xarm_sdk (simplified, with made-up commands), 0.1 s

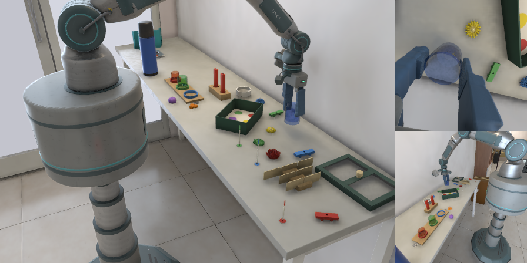R 702 -35 91, 0 0 -100, -10 100 0, 56. Base. Camera 35 -1042 685, 25 82 -51, 95 -32 -4
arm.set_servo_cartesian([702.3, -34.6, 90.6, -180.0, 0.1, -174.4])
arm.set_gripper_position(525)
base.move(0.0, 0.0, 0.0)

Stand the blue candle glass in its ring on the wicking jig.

arm.set_servo_cartesian([702.7, -34.2, 93.4, -180.0, 0.0, -174.4])
arm.set_gripper_position(447)
base.move(0.0, -0.1, 0.0)
